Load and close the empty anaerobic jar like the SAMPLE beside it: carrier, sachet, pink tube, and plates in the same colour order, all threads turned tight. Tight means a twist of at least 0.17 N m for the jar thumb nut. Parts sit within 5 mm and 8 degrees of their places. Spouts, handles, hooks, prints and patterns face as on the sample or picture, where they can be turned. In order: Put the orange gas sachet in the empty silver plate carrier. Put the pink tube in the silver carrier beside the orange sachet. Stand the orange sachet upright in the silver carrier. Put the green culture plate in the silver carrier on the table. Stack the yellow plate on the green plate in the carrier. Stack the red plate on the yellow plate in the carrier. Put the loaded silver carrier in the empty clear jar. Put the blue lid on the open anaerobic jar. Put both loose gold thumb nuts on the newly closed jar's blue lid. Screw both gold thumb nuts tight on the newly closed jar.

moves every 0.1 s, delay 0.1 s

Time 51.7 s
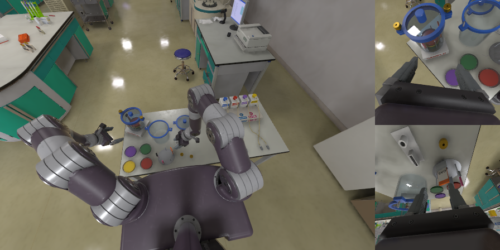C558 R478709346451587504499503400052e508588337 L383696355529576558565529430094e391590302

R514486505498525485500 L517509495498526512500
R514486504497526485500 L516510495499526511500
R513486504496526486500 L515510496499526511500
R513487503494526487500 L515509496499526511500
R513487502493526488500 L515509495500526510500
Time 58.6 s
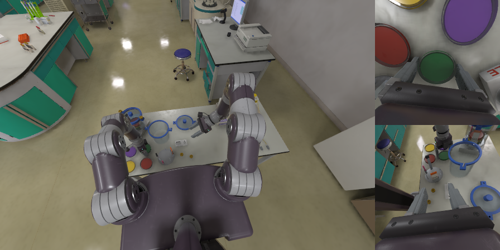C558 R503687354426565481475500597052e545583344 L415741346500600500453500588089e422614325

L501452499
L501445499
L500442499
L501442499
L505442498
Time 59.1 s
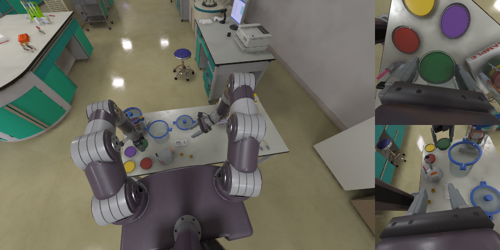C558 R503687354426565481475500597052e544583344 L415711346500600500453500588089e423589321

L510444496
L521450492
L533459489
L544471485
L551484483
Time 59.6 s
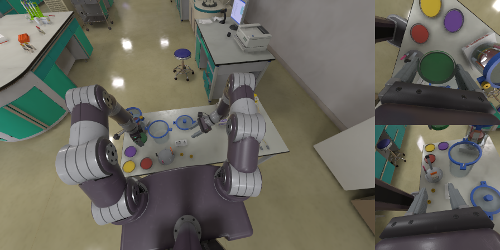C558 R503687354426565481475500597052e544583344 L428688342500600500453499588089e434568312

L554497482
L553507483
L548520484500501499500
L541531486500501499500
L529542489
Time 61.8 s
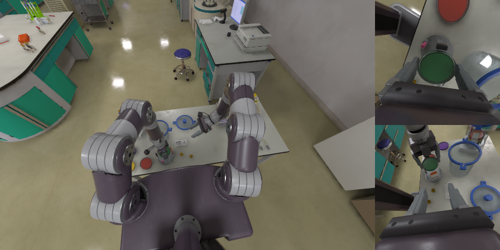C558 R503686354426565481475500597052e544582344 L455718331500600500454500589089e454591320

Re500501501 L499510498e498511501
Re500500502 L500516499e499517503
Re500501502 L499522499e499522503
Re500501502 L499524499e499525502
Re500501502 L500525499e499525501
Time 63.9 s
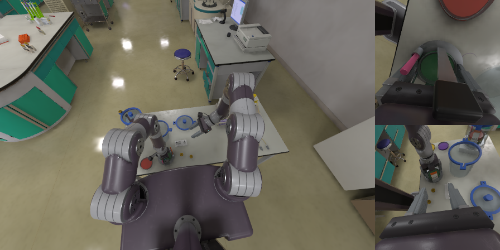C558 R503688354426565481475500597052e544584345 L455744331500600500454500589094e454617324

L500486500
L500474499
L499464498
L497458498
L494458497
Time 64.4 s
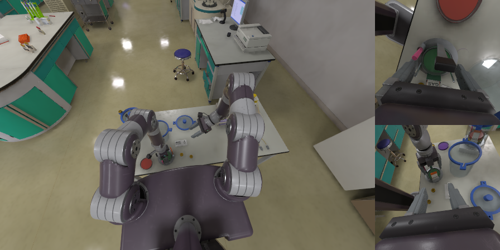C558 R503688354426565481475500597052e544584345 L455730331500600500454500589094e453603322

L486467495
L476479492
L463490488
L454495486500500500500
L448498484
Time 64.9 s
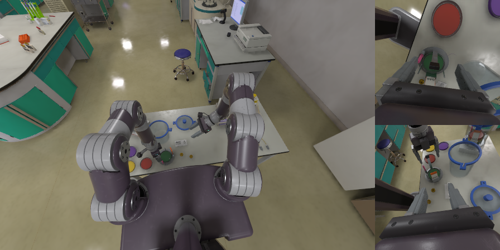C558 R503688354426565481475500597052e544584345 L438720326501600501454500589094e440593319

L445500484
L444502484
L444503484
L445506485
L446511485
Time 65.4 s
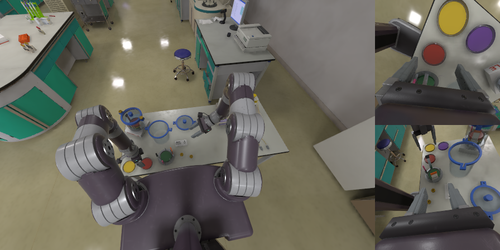C558 R503688354426565481475500597052e545584345 L410722318502600501454500589094e415595313

L449519487
L454525488
L465527490
L475524493
L484518496
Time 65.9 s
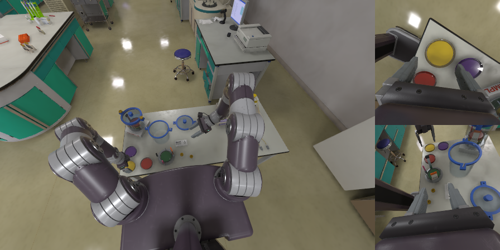C558 R503688354427565482475500597052e545584345 L394734313502600501454500589094e397607307

L491511498
L497505499
L499501500
hold
hold
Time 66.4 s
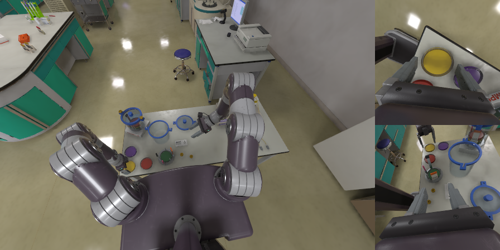C558 R503688354426565481475500597052e545584345 L391737313501600500454500589094e395610306

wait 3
L501503500500500501500
L502507500
L502511500499500501500
L502514500
L501512500
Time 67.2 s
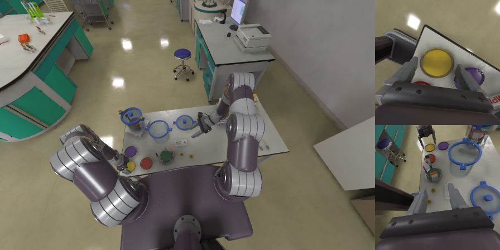C558 R503688354426565481475500597052e545584345 L391742313500600499454500589094e398615306

L501509499
L500505499
L500502499
R501499499
hold
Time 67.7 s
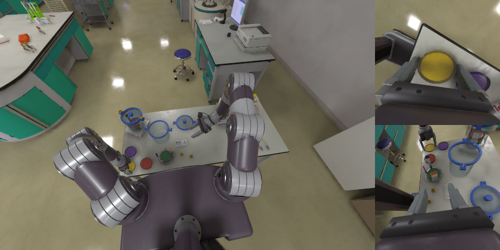C558 R503688354426565481475500597052e545584345 L391745313500600499454500589094e398618306

L501500499500500500493
hold
hold
hold
L501493499500500500497
L501484499
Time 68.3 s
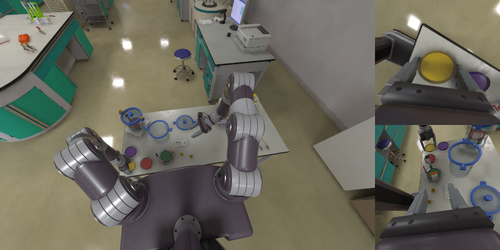C558 R503688354426565481475500597052e545584345 L391744313500600499454500589089e398617306

L501471499
L501461499
L501451499501500501500
L501444499
L501441499502500501500
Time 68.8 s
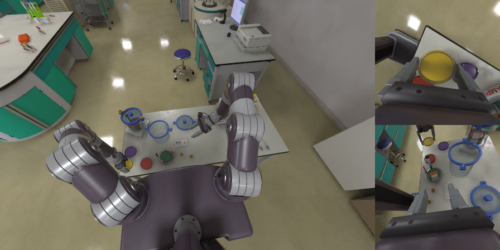C558 R503688354426565481475500597052e545584345 L391723313498600501454499589089e399596305

L501441499502500502500
L501441499503500502500
L504442500503500503500
L511444502505500504500
L521449506506500504500
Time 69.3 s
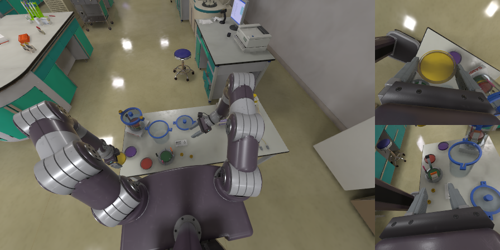C558 R503688354426565481475500597052e545584345 L392696314494600506454492588089e408568298

L535459510506500502500
L546470513505500500500
L553484515502501497500
L557494515499501495500
L559500515497500495500
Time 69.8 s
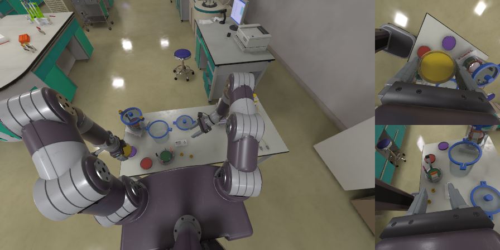C557 R503687354426565481475500597052e544584345 L412679321492599513455485588089e427555296

L559501515497500495500
L560502514496501495500
L559505513495501495500
L557514511495500497500
L553524510496500498500
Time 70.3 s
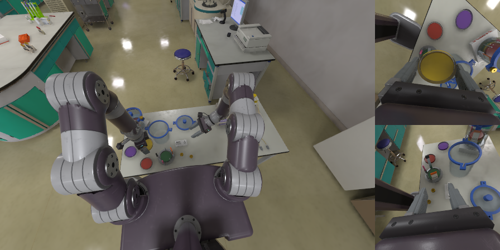C558 R503688354426565481475500597052e544584345 L441680329499600505454495589089e444556309

L543535509497500498500
L530546506498500499500
L517553503
L508553501500500500500
L502547499
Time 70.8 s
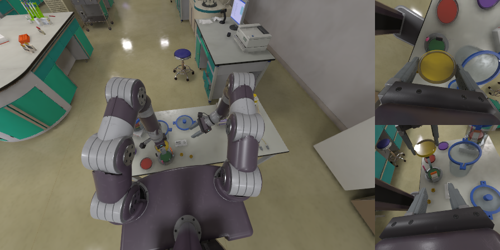C558 R503688354426565482475500597052e544584344 L457702333500600500454500589089e455578324

L500537498
L499525498
L500515499500501500500
L500506499e496509482
Le496504481
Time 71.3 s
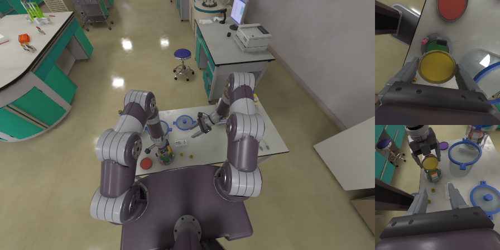C558 R503688354426565481475500597052e544584344 L457717332499600499454500589089e456590328

Le496502480
Le496503481
Le496503481
Le496503481
Le496503481
Le496503481
Le496503481
Le496503481
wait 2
L497501497
L496503496500499500500
L495505495
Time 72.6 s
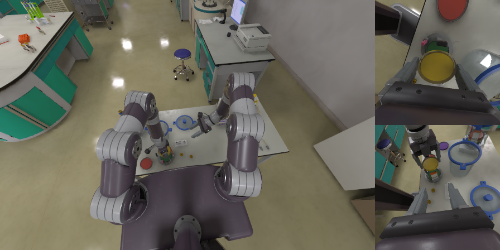C558 R503688354426565481475500597052e544584345 L456718332499600500454500589089e456590328

L496505496
L497507497
L498511498
L499517498
L500523499
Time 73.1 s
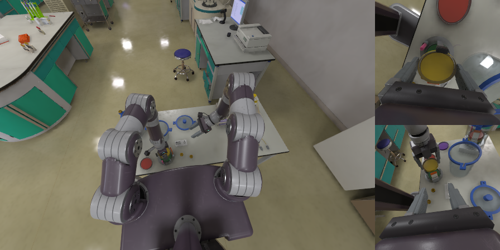C558 R503688354426565481475500597052e544584345 L455724331499600499454500589089e455596330

L500526499
L500526499
L500524499
L499522499
L499516499
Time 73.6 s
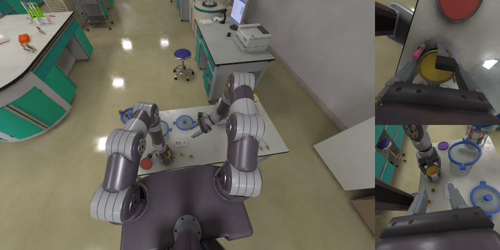C558 R503688354426565481475500597052e544584344 L455737331499600499454500589089e455610331

L500510499
L500504499
hold
hold
hold
L500499499
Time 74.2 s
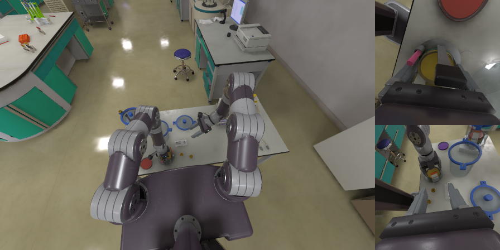C558 R503688354426565481475500597052e544584345 L455740331499600499454500589089e455612331

hold
hold
hold
L499499499500500500505
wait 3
L500498499
L500492499
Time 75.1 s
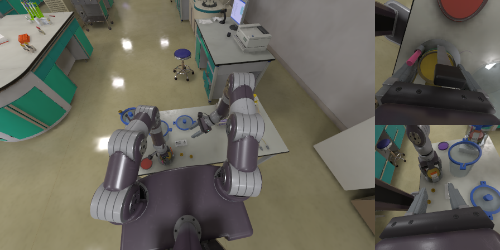C558 R503688354426565481475500597052e544584345 L455740331499600499454500589094e455612331

L500483499
L499471499
L497465498
L493465496
L486470493500500500500
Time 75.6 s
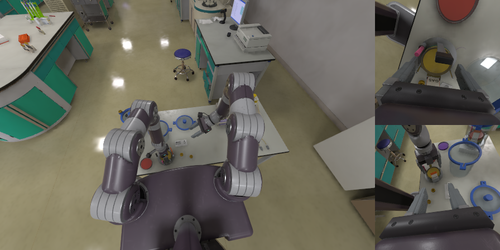C558 R503688354426565481475500597052e544584345 L455727331499600500454500589094e454598330

L475480489
L464492485500500499500
L456504483
L453514481500500500500
L455524481
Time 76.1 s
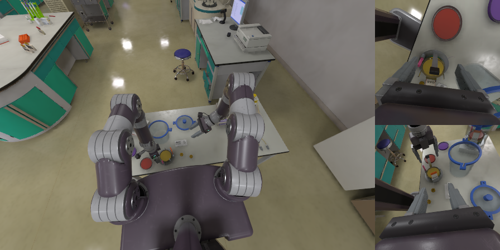C558 R503688354426565481475500597052e544584345 L436723324501600500454501589094e434596328

L461529484
L470528487
L478522491
L486515494
L493509496
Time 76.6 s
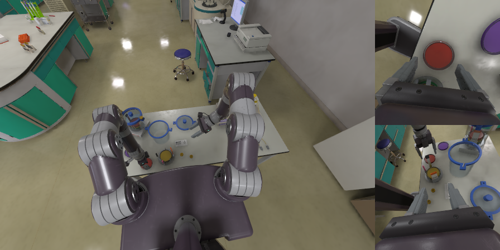C558 R503687354426565481475500597052e545584345 L422736318501600500454501589094e418609325

hold
hold
hold
hold
hold
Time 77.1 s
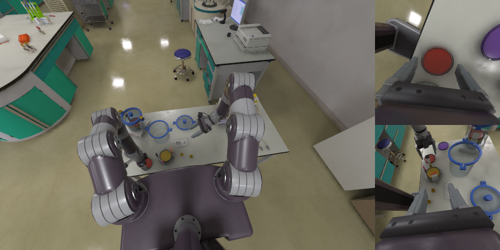C558 R503688354426565481475500597052e545584345 L421737318500600500454500589094e418610325

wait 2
L500504499
L500508499500500501500
L499512500
L500514499
L500513500500499500500
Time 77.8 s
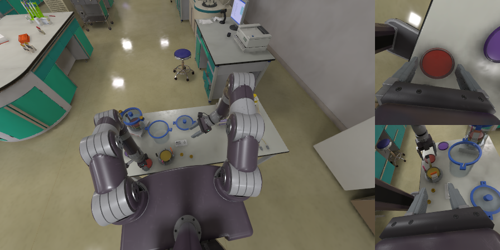C558 R503688354426565481475500597052e544584345 L421742318500600500454500589094e418615325

L500510499
L500505499
L500502499
hold
hold
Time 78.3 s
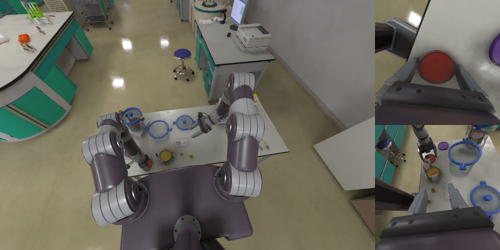C558 R503688354426565481475500597052e545584345 L421745318500600500453500588094e418618325

L500499499500500500493
hold
hold
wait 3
L501493499
L501485499
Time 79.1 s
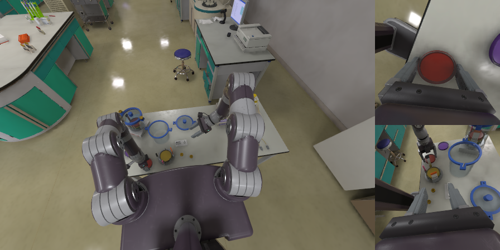C558 R503688354426565481475500597052e545584345 L421743318500600500453500588089e418617325

L500474499
L500463499
L500453499
L501447499
L501444498
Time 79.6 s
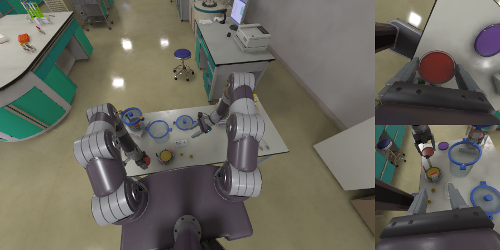C558 R503688354426565481475500597052e545584345 L421721318500600500453500588089e419597323

L501443499500501500500
L502443499
L506445501
L515450504
Re500500499 L525458508e529461489
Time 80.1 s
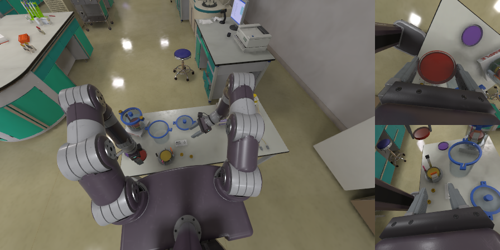C557 R503687354426565481475500597052e545584345 L424696319499600501454499589089e426569314

L538470513
L547482518
L551495519
L550505520500501500500
L544519518
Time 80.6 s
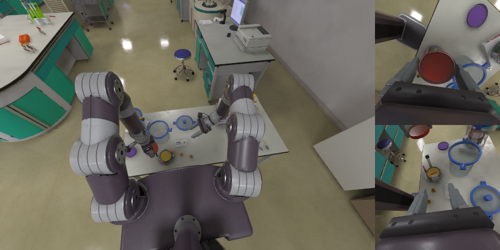C558 R503688354426565481475500597052e544585344 L446690327500600500454500589089e446563318

L534530514
L522540511
L512545507
L505542503
L501534501
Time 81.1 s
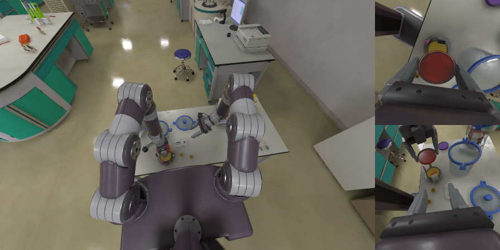C558 R503688354426565481475500597052e544584344 L457713331499600500455500589089e456583327

L500524499
L500514499
L500506499
hold
hold
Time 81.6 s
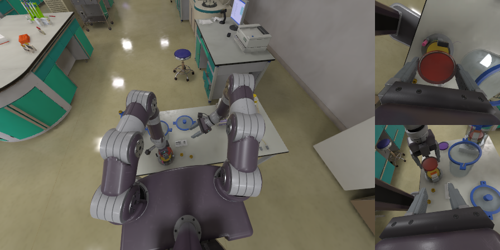C558 R503688354426565481475500597052e544584344 L457718332499600500455499589089e457591330

hold
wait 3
L497501498
L495503497500500499500
L495505497
L496507498
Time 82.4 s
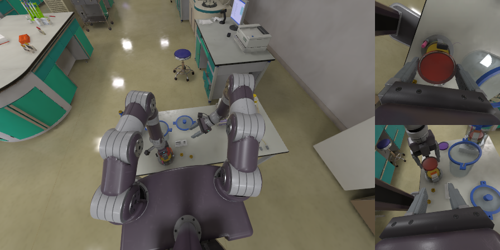C558 R503688354426565481475500597052e544585344 L456720331500600500455500589089e455592330

L497510499500499500500
L499514499
L500520498
L500524499500500500500
L499525499
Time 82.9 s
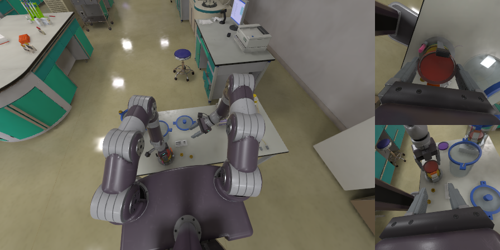C558 R503688354426565481475500597052e544584344 L455729331500600500454500589089e455601332

L499523499
L500517499
Re500501499 L500510499e501512505
L500504499
hold
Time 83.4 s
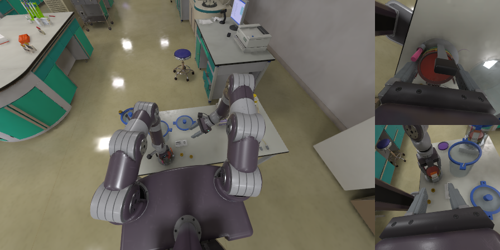C558 R503688354426565482475500597052e544584344 L455736331500600500454500589089e455609334

L500500499500500500497
hold
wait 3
L499500499500500500505
hold
hold
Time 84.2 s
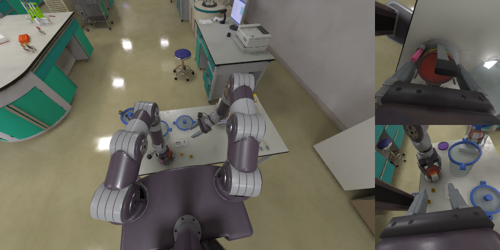C558 R503688354426565481475500597052e544584344 L455737331500600500454500589094e455609334

L500499499
L500495499
L500489499
L499481499
L499472498500498500500
L496468497499494500500
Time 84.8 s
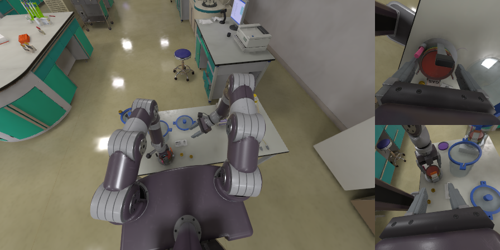C558 R503688354426565481475500597052e544584344 L455729331500600500453500588094e455602333

L493471495497488501500
L489475493494482502500
L485478491493477502500
L483479489492474501500
L481478487490473501500
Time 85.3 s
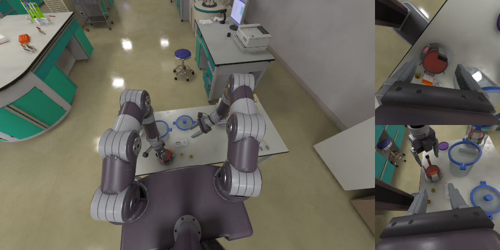C558 R503688354426565481475500597052e544584344 L449716328499600490426506568094e449589331

L481479486490473501500
L482481487491473502500
R497500497 L484483489492472501500
R492502495500499499500 L485484489492472500500
R483504491500498498500 L486485490492473499500
